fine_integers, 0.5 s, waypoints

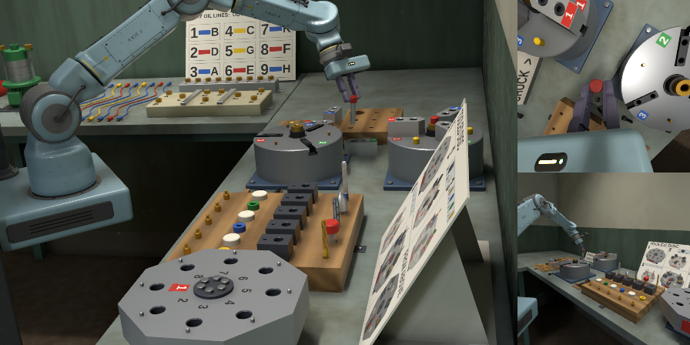R 718 -175 166, 2 -51 -86, -100 -3 -1, 17. Base. Camera -166 -1643 622, 37 86 -35, 90 -43 -9
71778,-17499,16637,19507,-18907,5466,1655,0,0,0

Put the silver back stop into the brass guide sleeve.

60431,-14490,21034,11224,-22336,3956,12,-1,0,-4
